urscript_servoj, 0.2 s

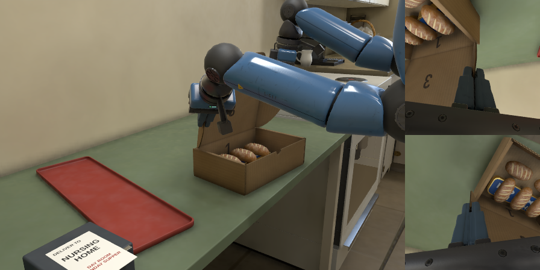R joints -14 19 99 -2 -109 -28, 555 -105 986, 16 1 -99, -65 76 -10, 2. L joints 14 -6 112 31 -69 -50, 532 216 955, 66 -34 -67, 53 84 10, 6. Torso joints 756. Base. Camera -91 750 1172, 73 -62 -30, -65 -76 -2
servoj([-0.2431, 0.3365, 1.7234, -0.0323, -1.9006, -0.4844]) # right
rq_move(250) # right
servoj([0.2404, -0.1092, 1.9512, 0.5455, -1.1978, -0.8711]) # left
rq_move(239) # left
set_torso([0.756])
set_base([0.000, 0.000, 0.0000])

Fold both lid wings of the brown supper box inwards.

servoj([-0.2621, 0.2988, 1.7640, -0.0340, -1.8721, -0.3055]) # right
rq_move(254) # right
servoj([0.1615, -0.1805, 1.9939, 0.4310, -1.0476, -0.6736]) # left
rq_move(255) # left
set_base([0.000, 0.000, 0.0001])
